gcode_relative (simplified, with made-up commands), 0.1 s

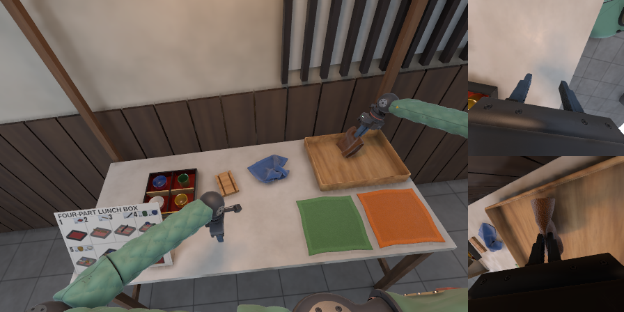R 964 -244 921, 0 41 -91, -3 -91 -41, 8. L 500 478 942, 0 0 -100, -100 0 0, 55. Base. Camera 46 353 1878, 67 4 -74, -6 -99 -10

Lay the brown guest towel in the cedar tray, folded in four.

T1 G91 G1 X-0.2 Y-8.8 Z-2.7 A0.0 B0.0 C0.0 S5.1
